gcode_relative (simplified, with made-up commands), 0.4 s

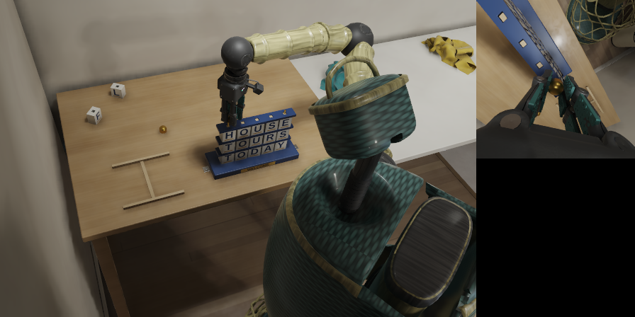R 518 -211 242, 0 1 -100, -12 99 1, 24. Base. Camera -58 623 1178, 36 -56 -75, -80 -60 6

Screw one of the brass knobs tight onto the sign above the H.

G91 G1 X2.5 Y-0.5 Z-2.1 A0.0 B0.0 C0.0 S13.7
